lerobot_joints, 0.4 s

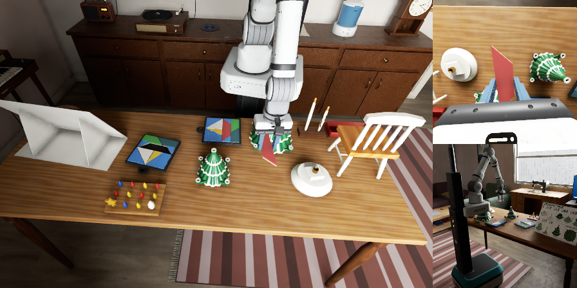R joints -16 32 125 1 23 -1, 468 118 196, 0 0 -100, 28 -96 0, 38. Torso joints 599. Base. Camera 1067 82 774, -69 -16 -71, -25 97 2
{"j1.pos": -16.0, "j2.pos": 32.0, "j3.pos": 124.7, "j4.pos": 0.5, "j5.pos": 23.3, "j6.pos": -1.0, "grip.pos": 35, "t1.pos": 598.6, "forward.pos": 0.0, "left.pos": 0.0, "turn_left.pos": 0.0}

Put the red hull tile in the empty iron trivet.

{"j1.pos": 0.2, "j2.pos": 29.9, "j3.pos": 129.5, "j4.pos": -0.3, "j5.pos": 20.7, "j6.pos": 12.9, "grip.pos": 25, "t1.pos": 598.6, "forward.pos": 0.0, "left.pos": 0.0, "turn_left.pos": 0.0}
